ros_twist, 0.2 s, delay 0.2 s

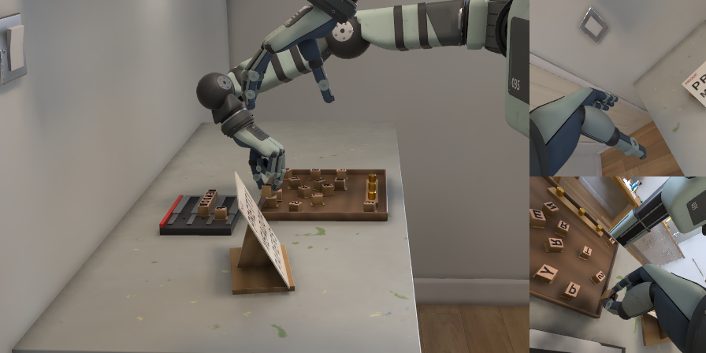R 509 -288 67, 0 0 -100, -86 50 0, 7, tips 12 25 104, 13 52 105, 6 37 54, -8 35 48. L 520 213 329, 0 0 -100, -100 0 0, 81, tips 13 10 103, 18 -89 104, 3 -89 105, -11 -90 102. Base. Camera 642 1304 540, -8 -96 -28, -100 9 -4

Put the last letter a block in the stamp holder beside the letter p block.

right_twist: {linear: {x: 0.056, y: 0.027, z: 0.000}, angular: {x: 0.00, y: 0.01, z: -1.55}}
right_gripper: {position: 0.000}
right_thumb: {thumb_x: 0.000, thumb_y: 0.000, thumb_z: 0.000}
right_index: {index_x: 0.000, index_y: 0.000, index_z: 0.000}
right_middle: {middle_x: 0.000, middle_y: 0.000, middle_z: 0.000}
right_ring: {ring_x: 0.000, ring_y: 0.009, ring_z: -0.008}
left_twist: {linear: {x: 0.000, y: -0.002, z: 0.000}, angular: {x: 0.00, y: 0.00, z: 0.00}}
left_gripper: {position: 0.081}
left_thumb: {thumb_x: 0.000, thumb_y: 0.000, thumb_z: 0.000}
left_index: {index_x: 0.000, index_y: 0.000, index_z: 0.000}
left_middle: {middle_x: 0.000, middle_y: 0.000, middle_z: 0.000}
left_ring: {ring_x: 0.000, ring_y: 0.000, ring_z: 0.000}
cmd_vel: {linear: {x: 0.000, y: 0.000}, angular: {z: 0.00}}
